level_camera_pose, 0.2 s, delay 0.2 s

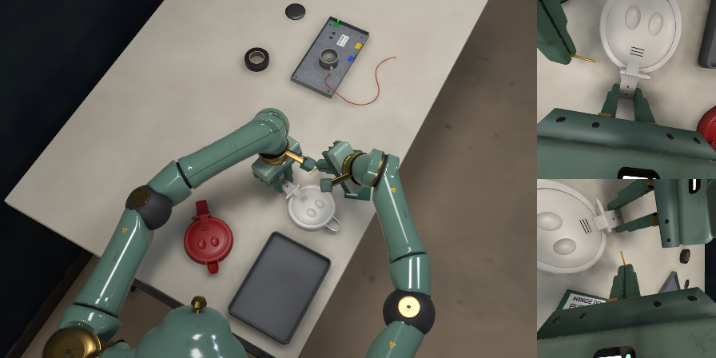R 86 1281 630, -50 75 43, -49 -66 57, 1. L -4 1315 603, 14 98 -12, -68 1 -73, 25. Camera 1331, -3 91 42, 100 3 0
R521820408450575543451434557001 L499829401514598488432501427025

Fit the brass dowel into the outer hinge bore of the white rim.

R518825405455577545444436552000 L499829401514598489431501427000
